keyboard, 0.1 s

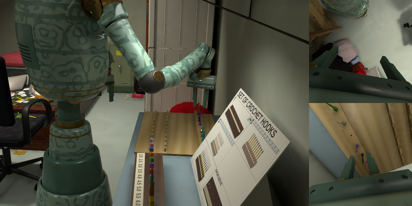R 198 449 1372, -1 100 0, -95 -1 31, 30. L -247 546 1762, 0 100 0, -62 0 79, 110. Base. Camera 566, 1 31 95, 100 -2 0

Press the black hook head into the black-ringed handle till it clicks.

R> d2 f14 w5
